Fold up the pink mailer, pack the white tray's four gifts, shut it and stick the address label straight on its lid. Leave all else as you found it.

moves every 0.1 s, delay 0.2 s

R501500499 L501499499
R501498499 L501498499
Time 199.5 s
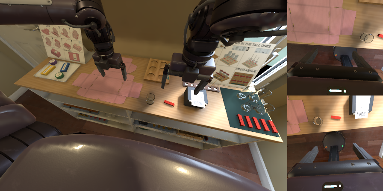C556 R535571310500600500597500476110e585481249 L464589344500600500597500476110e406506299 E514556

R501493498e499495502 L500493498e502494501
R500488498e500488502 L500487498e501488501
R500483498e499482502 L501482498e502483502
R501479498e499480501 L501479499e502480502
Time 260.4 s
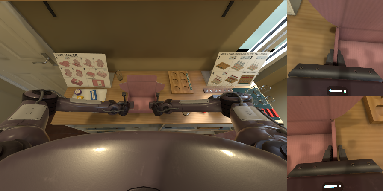C560 R528684344507579560600491500020e595588295 L470683345499578563600501500009e403583294 E500560

L500514499
L500516500
L500518500501500501505
L500518500
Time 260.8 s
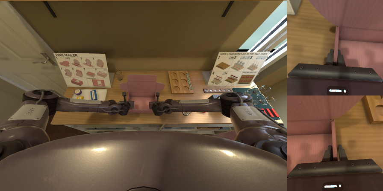C560 R528684344507579561600491500020e595588295 L470683345499578562600502500010e403583294 E500560

L499517500
hold
L499517500503500502510
hold
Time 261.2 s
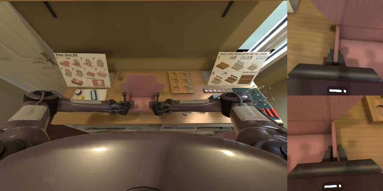C560 R528684345507579561600491500020e595588296 L470684345499579561600501500010e403584293 E500560

L500516501
L500516501
hold
hold
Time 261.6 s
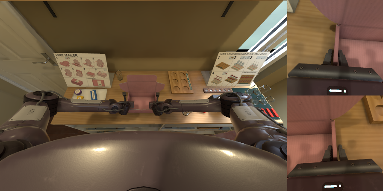C560 R528684345507579561600491500020e595588296 L470685345498580560600502500020e403584293 E500560

hold
L499516501504500502500
L498516501505500504500
L498516501505499505500
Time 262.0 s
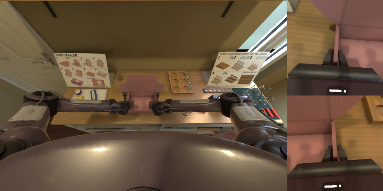C560 R528684345507579561600491500020e595588296 L470685345498580560600502500020e403584293 E500560

L498516501505499505500
hold
hold
L499512501
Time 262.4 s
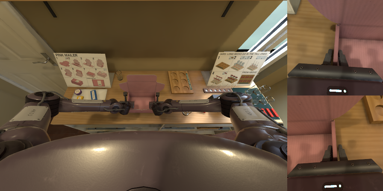C560 R528684345507579561600491500020e595588296 L469685345494580560600508499020e404585293 E500560

L499509501e509499509
L500508501
L500508501504500501500
hold
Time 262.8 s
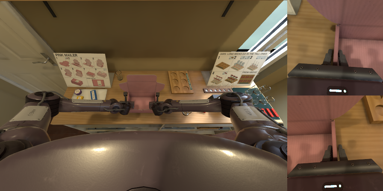C560 R528684344507579561600492500020e595588295 L469684345494580560600508500020e404584293 E500560

hold
R500496499501500499514e499496504 L500498499500499500514
R500481499499499499500e508494499 L500485498495499499500
R499463499498498501500e516494491 L500469498492499498500
